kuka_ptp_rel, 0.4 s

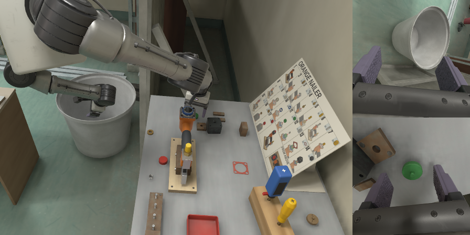R joints 58 4 -107 46 78 -55 6, 546 -46 45, 0 0 -100, -70 71 0, 70. L joints -23 -4 -14 91 -44 -97 2, 162 235 -11, -25 65 -72, 38 75 54, 94. Torso joints 536. Base. Camera -57 -832 891, 40 62 -67, 87 -48 8

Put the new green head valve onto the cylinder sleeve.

R: PTP_REL {A1 -3.16, A2 -3.84, A3 1.50, A4 -9.75, A5 1.18, A6 1.62, A7 -6.07}
R: GRIP(50.4)
L: PTP_REL {A1 0.14, A2 -0.08, A3 -0.03, A4 -0.12, A5 -0.02, A6 -0.01, A7 0.02}
